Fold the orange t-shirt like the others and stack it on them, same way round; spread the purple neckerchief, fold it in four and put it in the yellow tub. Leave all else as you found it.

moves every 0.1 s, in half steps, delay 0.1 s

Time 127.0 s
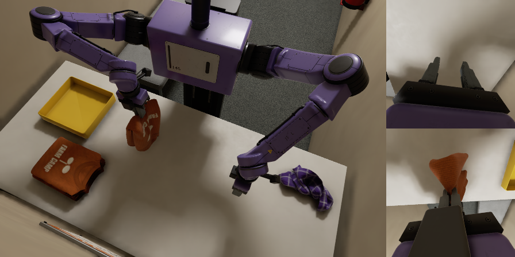C561 R452701377511599496408512538008e381646433 L544724318500600501459500409050e601627363

R449478464498502496500
R451482463
R453486463500502498500
R455488463500502498500
R459490465498502498500
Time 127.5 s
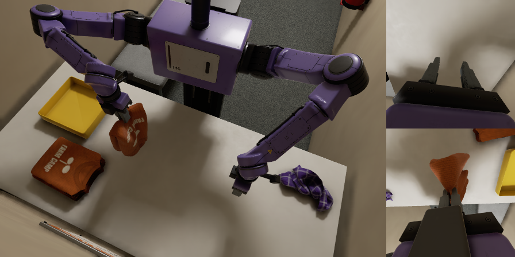C561 R440696368514599495409515539008e379647436 L544724318500600500459500409050e601627363

R461490467e498510498
R465492469498502500500
R467494469
R469494469500502498500
R473496471
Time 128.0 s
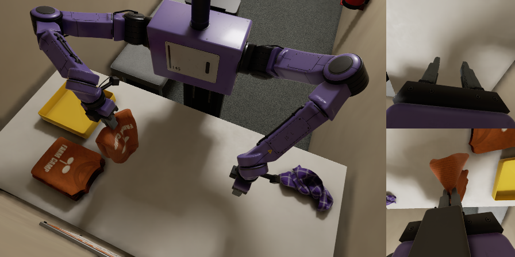C561 R432694361514599494410516540008e379649434 L544724318500600500459500409050e601627363

R477496475
R479498479498500500500
R481498481
R482498483
R486498486
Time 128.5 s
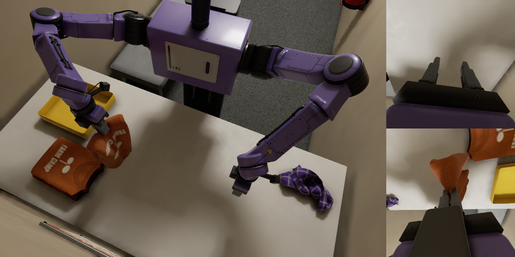C561 R427694355515599494410517540008e380649433 L544724318500600500459500409050e601627363

R490500488
R494500492
hold
hold
hold
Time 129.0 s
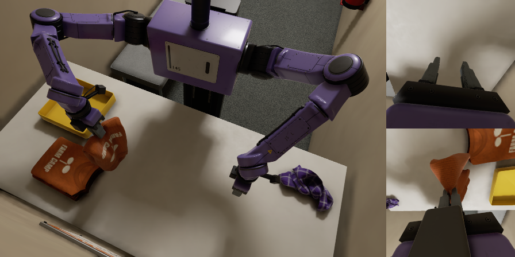C561 R424694353515599493410517540008e380648432 L544724318500600501459500409050e601627363

hold
R500498500500500498500
hold
hold
hold
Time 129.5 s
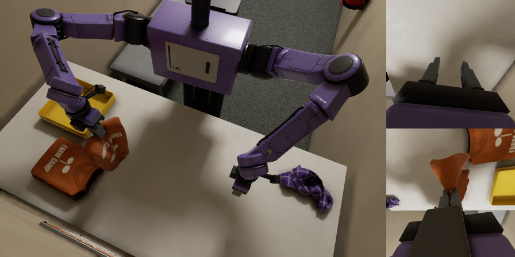C561 R424694353516599493410517540008e380648432 L544724318500600501459500409050e601627363

hold
hold
hold
hold
hold
